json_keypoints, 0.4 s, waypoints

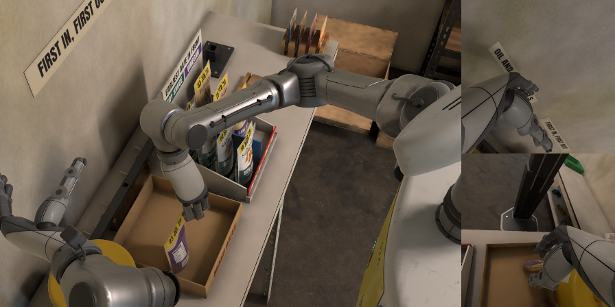R 533 -189 221, 24 -18 -96, -77 57 -30, 46, tips 14 20 134, 25 82 136, 7 82 135, -12 82 131. L 621 93 639, 43 -90 2, -88 -42 24, 104, tips 9 10 133, 25 -112 135, 7 -113 135, -11 -113 131. Base. Camera 199 436 1294, 21 -57 -79, -94 -35 0
{"right": {"points": [504.3, -167.4, 335.5, 557.9, -207.3, 230.6, 507.5, -169.8, 211.2], "thumb": [13.5, 19.8, 134.0], "index": [24.8, 81.8, 135.6], "middle": [6.6, 81.7, 135.2], "ring": [-11.5, 82.4, 131.4]}, "left": {"points": [568.5, 201.0, 636.7, 566.5, 67.2, 654.4, 674.9, 118.8, 624.2], "thumb": [8.8, 9.9, 133.1], "index": [24.9, -112.5, 134.8], "middle": [6.5, -112.5, 135.3], "ring": [-11.4, -113.2, 131.3]}, "base": [0.0, 0.0, 0.000]}

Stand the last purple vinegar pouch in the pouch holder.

{"right": {"points": [504.9, -132.7, 327.0, 575.6, -137.3, 224.8, 514.2, -133.1, 202.9], "thumb": [13.9, 19.5, 134.0]}, "left": {"points": [568.4, 201.2, 636.8, 566.2, 67.4, 654.5, 674.6, 118.8, 624.5]}}
